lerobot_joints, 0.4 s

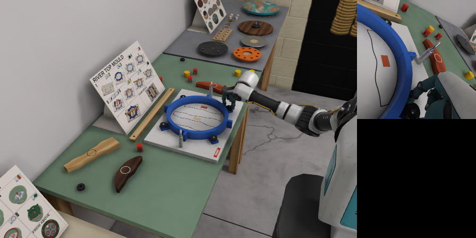R joints 20 46 73 22 -66 36, 480 -624 49, -1 0 -100, 71 -70 -1, 4, tips 1 34 124, 29 60 126, 7 45 69, -10 41 63, -21 40 56. Torso joints 371. Base. Camera 203 648 970, 31 -72 -61, -92 -39 -1
{"j1.pos": 19.7, "j2.pos": 45.9, "j3.pos": 73.4, "j4.pos": 22.3, "j5.pos": -65.9, "j6.pos": 35.9, "grip.pos": 4, "thumb_x.pos": 0.6, "thumb_y.pos": 33.9, "thumb_z.pos": 124.2, "index_x.pos": 28.8, "index_y.pos": 59.8, "index_z.pos": 126.0, "middle_x.pos": 6.8, "middle_y.pos": 45.0, "middle_z.pos": 69.1, "ring_x.pos": -9.6, "ring_y.pos": 41.1, "ring_z.pos": 62.7, "little_x.pos": -21.3, "little_y.pos": 40.3, "little_z.pos": 56.4, "t1.pos": 371.2, "forward.pos": 0.0, "left.pos": 0.0, "turn_left.pos": 0.0}

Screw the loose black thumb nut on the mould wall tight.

{"j1.pos": 19.6, "j2.pos": 45.9, "j3.pos": 73.5, "j4.pos": 22.3, "j5.pos": -65.9, "j6.pos": 36.0, "grip.pos": 0, "thumb_x.pos": 16.3, "thumb_y.pos": 40.8, "thumb_z.pos": 121.8, "index_x.pos": 19.7, "index_y.pos": 51.2, "index_z.pos": 121.8, "middle_x.pos": 6.8, "middle_y.pos": 45.0, "middle_z.pos": 69.2, "ring_x.pos": -9.6, "ring_y.pos": 41.1, "ring_z.pos": 62.9, "little_x.pos": -20.7, "little_y.pos": 40.4, "little_z.pos": 55.5, "t1.pos": 371.2, "forward.pos": 0.1, "left.pos": 0.1, "turn_left.pos": 0.0}
